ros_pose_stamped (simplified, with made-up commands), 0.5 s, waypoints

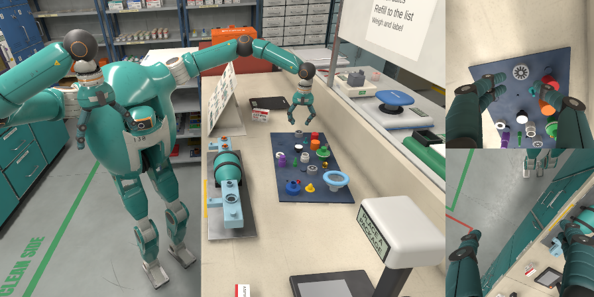R 384 -214 324, 0 0 -100, 0 100 0, 126, tips 0 -75 146, 12 74 147, -12 74 147. L 448 602 86, -2 0 -100, 86 52 -2, 44, tips 0 31 145, 12 -30 147, -12 -30 146. Base. Camera 1110 -392 694, -66 52 -54, 65 76 -5
right_pose: {position: {x: 0.3842, y: -0.2139, z: 0.3243}, orientation: {x: 0.000, y: -1.000, z: 0.001, w: 0.001}}
right_gripper: {position: 0.1261}
right_thumb: {thumb_x: 0.0000, thumb_y: -0.0749, thumb_z: 0.1456}
right_index: {index_x: 0.0115, index_y: 0.0736, index_z: 0.1467}
right_middle: {middle_x: -0.0115, middle_y: 0.0736, middle_z: 0.1467}
left_pose: {position: {x: 0.4480, y: 0.6022, z: 0.0857}, orientation: {x: -0.492, y: -0.871, z: 0.006, w: 0.006}}
left_gripper: {position: 0.0441}
left_thumb: {thumb_x: 0.0000, thumb_y: 0.0310, thumb_z: 0.1454}
left_index: {index_x: 0.0115, index_y: -0.0302, index_z: 0.1466}
left_middle: {middle_x: -0.0115, middle_y: -0.0303, middle_z: 0.1464}
base: {forward: 0.0000, left: 0.0000, turn_left: 0.000}

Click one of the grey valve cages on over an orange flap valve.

right_pose: {position: {x: 0.3840, y: -0.2140, z: 0.3243}, orientation: {x: 0.000, y: -1.000, z: 0.001, w: 0.001}}
left_pose: {position: {x: 0.4491, y: 0.6056, z: 0.0570}, orientation: {x: -0.491, y: -0.871, z: 0.004, w: 0.006}}
left_gripper: {position: 0.0445}
left_thumb: {thumb_x: 0.0000, thumb_y: 0.0316, thumb_z: 0.1452}
left_index: {index_x: 0.0115, index_y: -0.0303, index_z: 0.1466}
left_middle: {middle_x: -0.0115, middle_y: -0.0304, middle_z: 0.1463}
